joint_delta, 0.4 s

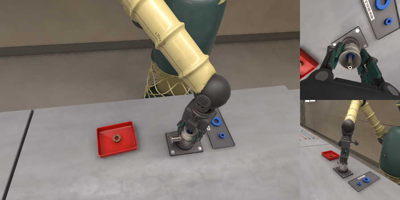R joints 137 7 50 103 -43 -59 89, 646 113 961, 1 0 -100, 41 91 0, 51. Torso joints 505. Base. Camera 931 20 1498, -57 -13 -81, -26 96 4

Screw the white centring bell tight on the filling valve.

R572431408502637566891490 B500500500
